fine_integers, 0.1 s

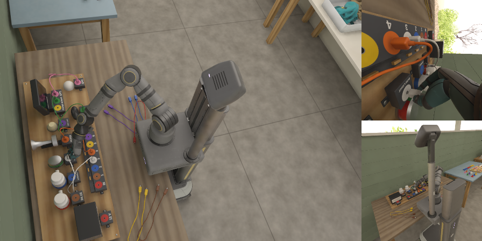R 532 -10 71, 65 0 -76, 0 100 0, 3, tips 11 27 104, 13 49 106, 6 37 53. Base. Camera 415 608 1556, -29 -40 -87, -94 31 17
53231,-983,7106,-18,24302,-10,316,1143,2743,10399,1333,4911,10555,556,3726,5297,0,0,0

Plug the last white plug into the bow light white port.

53409,-1001,6845,-27,26070,-45,0,1498,4433,9810,1643,3245,9875,549,3725,5283,4,12,-1
